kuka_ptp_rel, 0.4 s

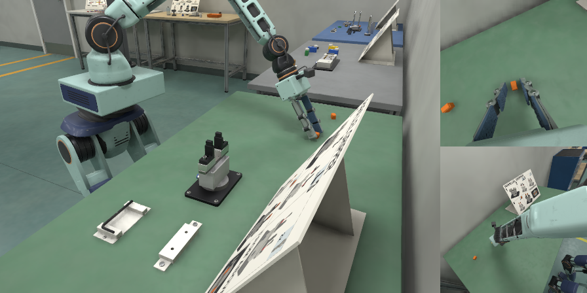R joints -56 52 -29 96 -10 10 54, 616 298 25, 57 -2 -82, -3 -100 0, 36. Torso joints 386. Base. Camera 919 -599 455, -53 70 -48, 80 60 0

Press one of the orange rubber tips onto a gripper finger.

PTP_REL {A1 0.27, A2 0.07, A3 0.32, A4 -0.29, A5 0.03, A6 0.36, A7 -0.15}
GRIP(26.3)
